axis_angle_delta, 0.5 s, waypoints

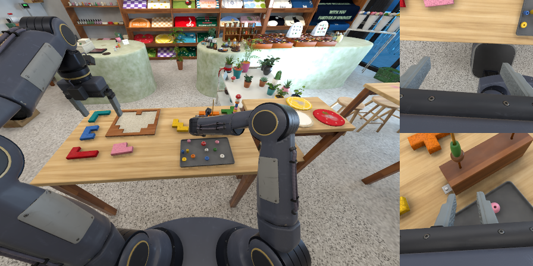R 615 -56 113, 65 -29 -71, -42 -91 0, 32. L 433 342 377, 0 0 -100, 0 -100 0, 110. Camera 53 1 669, 69 -1 -73, -1 -100 0

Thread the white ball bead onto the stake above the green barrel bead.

right position: -8.3 1.3 -5.3; rotation: 0.08 0.71 -0.70 0.6
left position: 0.0 0.0 0.0; rotation: 0.86 -0.38 -0.35 0.1
